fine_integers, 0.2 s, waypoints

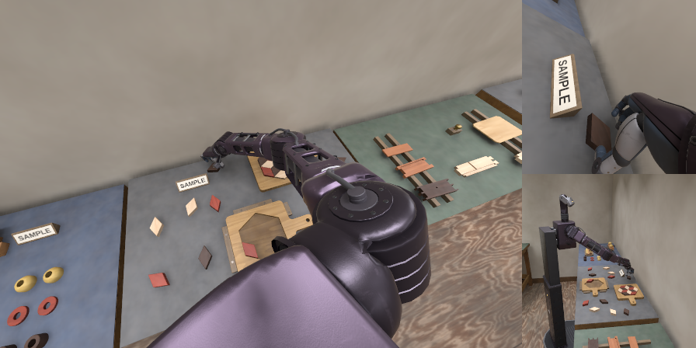R 603 -193 35, 0 0 -100, 92 39 0, 35, tips 13 7 93, 13 72 94, 5 37 62, -8 34 56, -18 33 50. Base. Head -40 57. Camera 105 -47 704, 41 -35 -84, -64 -77 0
60287,-19328,3521,17325,26197,28,3491,1250,679,9263,1252,7168,9377,494,3691,6221,-787,3366,5571,-1780,3263,5013,0,0,0,-6982,10016

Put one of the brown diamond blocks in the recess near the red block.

60191,-19305,3073,17308,26190,25,3328,1302,976,9162,1304,6921,9275,495,3692,6231,-787,3367,5574,-1735,3255,4989,-17,-4,-1,-6966,10011
